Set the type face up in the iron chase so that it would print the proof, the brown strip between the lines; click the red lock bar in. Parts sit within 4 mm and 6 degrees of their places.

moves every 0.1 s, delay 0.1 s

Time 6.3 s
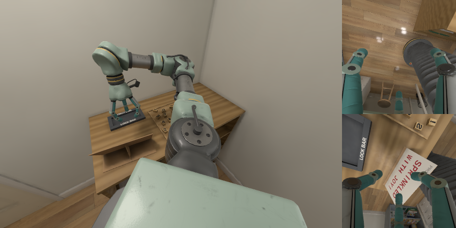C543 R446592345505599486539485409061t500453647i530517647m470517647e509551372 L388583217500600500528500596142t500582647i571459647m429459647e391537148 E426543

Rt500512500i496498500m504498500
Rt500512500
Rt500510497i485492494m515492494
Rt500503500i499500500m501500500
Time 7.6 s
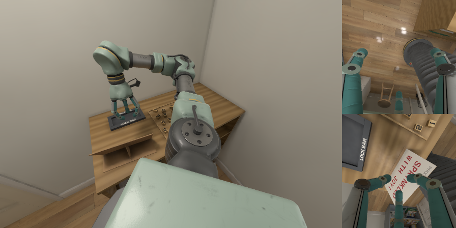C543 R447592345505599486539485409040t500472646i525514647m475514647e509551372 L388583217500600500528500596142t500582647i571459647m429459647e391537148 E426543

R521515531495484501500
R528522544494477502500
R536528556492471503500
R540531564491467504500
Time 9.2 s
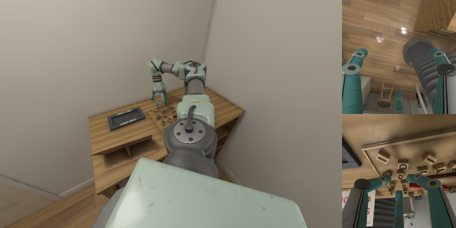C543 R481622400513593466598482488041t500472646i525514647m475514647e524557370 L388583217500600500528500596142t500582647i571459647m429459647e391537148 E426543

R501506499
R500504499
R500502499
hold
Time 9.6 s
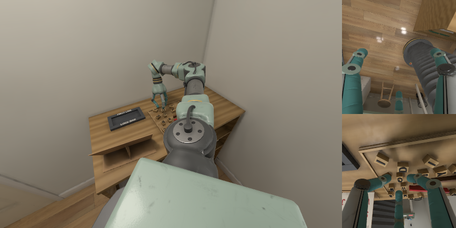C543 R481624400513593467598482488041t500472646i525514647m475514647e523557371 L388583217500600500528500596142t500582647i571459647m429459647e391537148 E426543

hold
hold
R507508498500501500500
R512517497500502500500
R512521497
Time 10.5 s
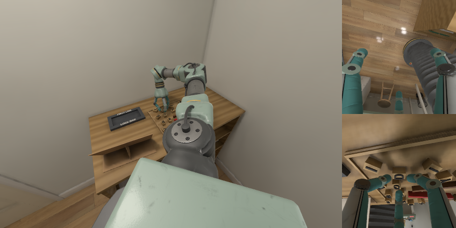C543 R484632400513593466597482486041t500472646i525514647m475514647e524558370 L388583217500600500528500596142t500582647i571459647m429459647e391537148 E426543

hold
R501500499
Rt500504500i496498500m504498500
Ri495497500m505497500
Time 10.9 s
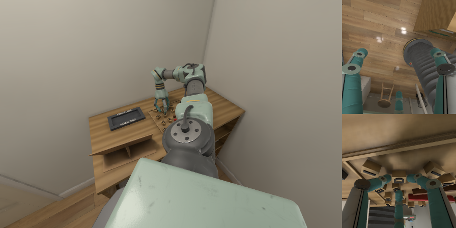C543 R484634400513593466597482486040t500472646i525514647m475514647e524559370 L388583217500600500528500596142t500582647i571459647m429459647e391537148 E426543

Rt500504500
Rt500499500i499500499m505497499
Rt500503499i496497498m505497498
Rm503498498
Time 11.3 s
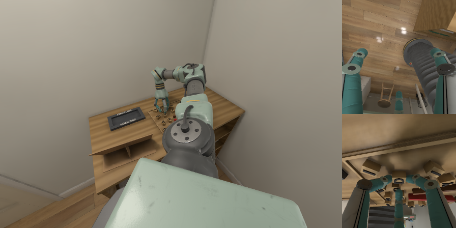C543 R484634400513593466597482486034t500474647i521513647m479512647e524559371 L388583217500600500528500596142t500582647i571459647m429459647e391537148 E426543

R501498499t500504499m501500499
R501492499i497496499
R501485498m500501501
R500478498i498496499m502499500
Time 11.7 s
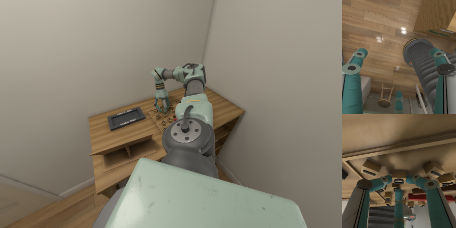C543 R484633400513593466597482486031t500475646i520513647m481511645e524558370 L388583217500600500528500596142t500582647i571459647m429459647e391537148 E426543

R500475498
R500481499
R500488499
hold
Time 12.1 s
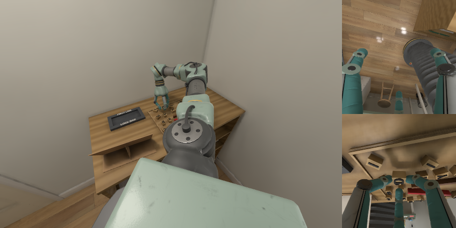C543 R484627400512593466597482486030t500475646i521513647m482510646e525557370 L388583217500600500528500596142t500582647i571459647m429459647e391537148 E426543

R501497499500501500500
hold
hold
R492497496501494502500
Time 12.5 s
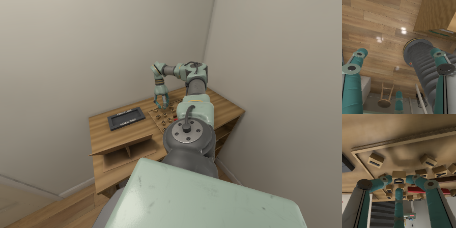C543 R484626400512593466597482486030t500475646i521513647m482510646e526557370 L388583217500600500528500596142t500582647i571459647m429459647e391537148 E426543

R480495494502487503500
R461493490504476505500
R445492486505467506500
R431492483506457506500e452500505 Le499501502
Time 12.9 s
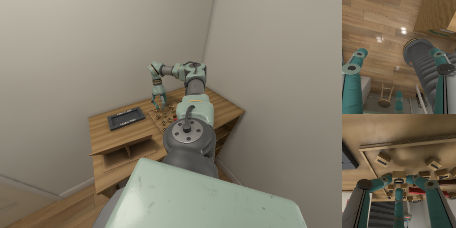C543 R477625398514595470599486501030t500475646i521513647m482510646e521558371 L388583217500600500528500596142t500582647i571459647m429459647e391537148 E426543

R421492481506451506500e439499505
R415492480506447504500e430496501
R413493479505445502500
R413495479504445500500
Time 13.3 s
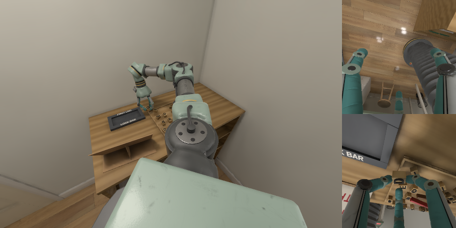C543 R453624394520597485586489550030t500475646i521513647m482510646e501557372 L388583217500600500528500596142t500582647i571459647m429459647e391538148 E426543

R413496479504445498500
R413497479503445495500
R416499479502447493500
R425499481501453492500
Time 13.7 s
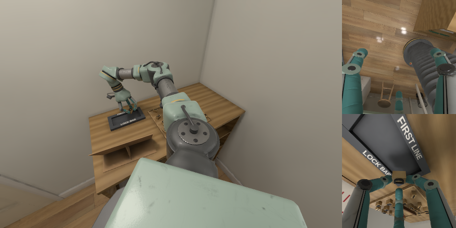C543 R425623388527596503543485589030t500475646i521513647m482510646e474555366 L388583217500600500528500596142t500582647i571459647m429459647e391537148 E426543

R436500483501460492500
R454501487500470494500
R470502491500480496500
R485504495500489498500
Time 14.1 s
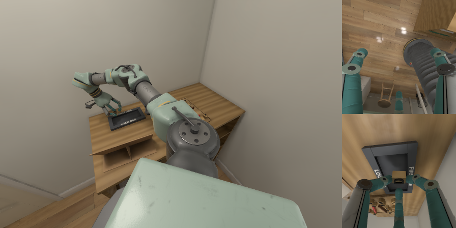C543 R406624384531594516502483599030t500475646i521513647m482510646e455555356 L389583217500600500528500596142t500582647i571459647m429459647e392537148 E426543

R494505497
R499505498
R500504499
hold
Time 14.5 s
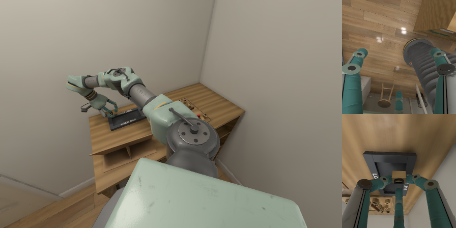C543 R403626384531593518495483598030t500475646i521513647m482510646e452557354 L389583217500600500528500596142t500582647i571459647m429459647e391537148 E426543

R501501498
hold
hold
R502499499
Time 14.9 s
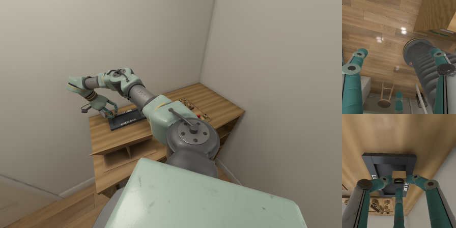C543 R403627384531593518495483598030t500475646i521513647m482510646e452557354 L389583217500600500528500596142t500582647i571459647m429459647e392537148 E426543

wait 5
R502498498
hold
hold
hold
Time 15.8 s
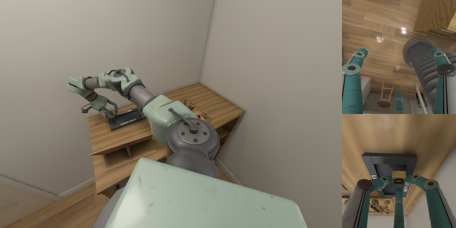C543 R403627384531593518495483598030t500475646i521513647m482510646e452557354 L389583217500600500528500596142t500582647i571459647m429459647e391537148 E426543

R502507499501500499500
R503515498503501499500
R503520497507501501500
R502518496510501504500
R500512496508500505500
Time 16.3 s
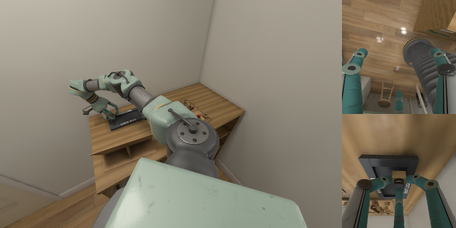C543 R403631384531593521496479598030t500475646i521513647m482510646e453560354 L389583217500600500528500596142t500582647i571459647m429459647e392537148 E426543

hold
R500502498
hold
R501499499
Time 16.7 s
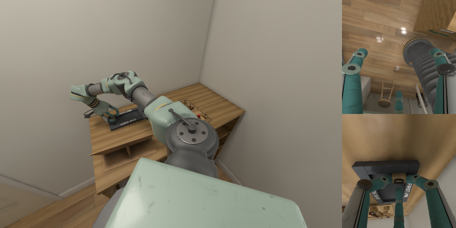C543 R403634383528592526496474596030t500475646i521513647m482510646e454561356 L389583217500600500528500596142t500582647i571459647m429459647e391537148 E426543

hold
hold
Rt500501500i499498500
R501498500t500499500i500500501
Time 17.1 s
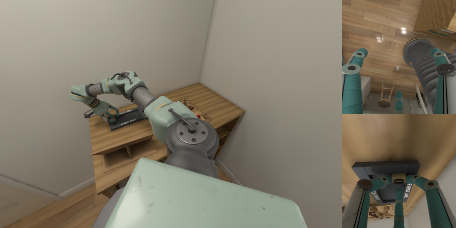C543 R403634383528592526496474596030t500475647i520513647m482510646e454561356 L388583217500600500528500596142t500582647i571459647m429459647e391537148 E426543

R501497500t500499500i501501500m499501500
Rt500497500i503502500m497502500
R501496499t500497500i504502500m496502500
R501495499
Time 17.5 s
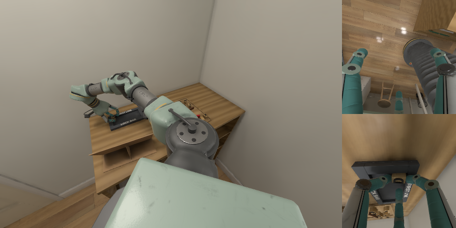C543 R403634383528592526496474596036t500472647i522514647m480512645e454561356 L388583217500600500528500596142t500582647i571459647m429459647e391537148 E426543

R501490498t500500499m498501500
R502485499t500501500m497501501
R504480499500501500500m497502501
R509477499500503501500
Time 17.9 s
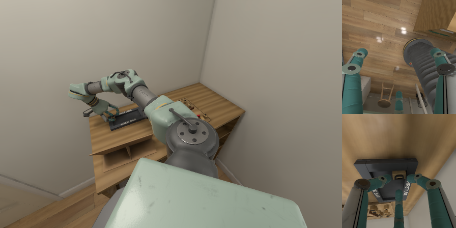C543 R403630383528592526496474596039t500472647i524515647m477513646e455559356 L389583217500600500528500596142t500582647i571459647m429459647e391537148 E426543

R521479499499509502500
R536484500498515503500t500499500
R553489502497523504500
R568491502496529505500
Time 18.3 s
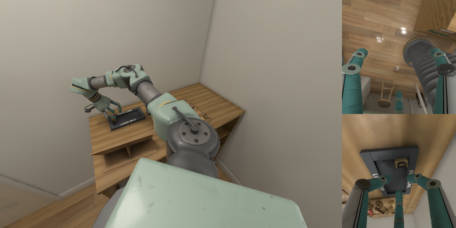C543 R412625384528594521510475596040t500471647i524515647m476514646e464555362 L389583217500600500528500596142t500582647i571459647m429459647e392537148 E426543

R579493503495535505500
R586494502495538504500
R589495502495540502500
R590496502495540500500
